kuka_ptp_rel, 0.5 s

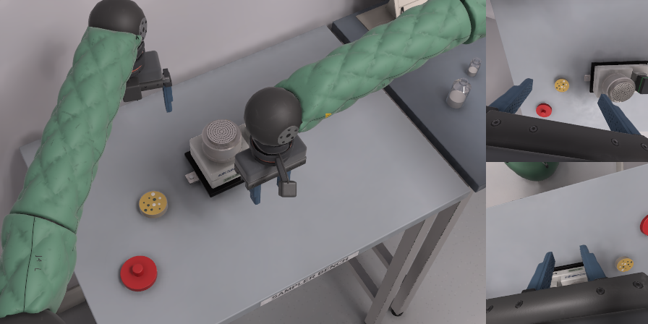R joints 107 12 -96 105 -75 84 -88, 619 183 161, -1 -1 -100, 0 100 -1, 43. L joints 101 48 -90 89 97 -98 -154, 855 327 212, 0 0 -100, -26 -96 0, 110. Torso joints 565. Camera 116 528 1135, 49 -28 -83, -49 -87 1

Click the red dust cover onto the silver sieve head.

R: PTP_REL {A1 -2.69, A2 -11.37, A3 -1.30, A4 -12.07, A5 -1.44, A6 -1.27, A7 -0.77}
L: PTP_REL {A1 1.78, A2 1.24, A3 0.53, A4 -10.38, A5 -1.22, A6 -3.44, A7 -6.15}
SET_torso({t1 1.7})
